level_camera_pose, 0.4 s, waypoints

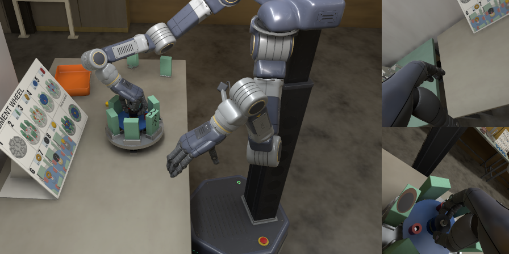R -175 860 1106, 0 100 0, 100 0 -7, 30, tips 18 23 124, 25 68 125, 6 68 126, -10 42 56, -22 42 51. L 33 713 704, 0 100 0, 98 0 22, 96, tips 15 12 123, 21 -106 124, 4 -106 125, -13 -107 122, -28 -104 102. Base. Camera 987, 2 64 77, 100 -4 0
R456715527500600500600500493030t500500500i500500500m500500500r500500500l500500500 L508678426500600500598500522096t500500500i500500500m500500500r500500500l500500500 B500500500

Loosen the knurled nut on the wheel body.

R456715527500600500600500505015t498522494i498489497m499490496
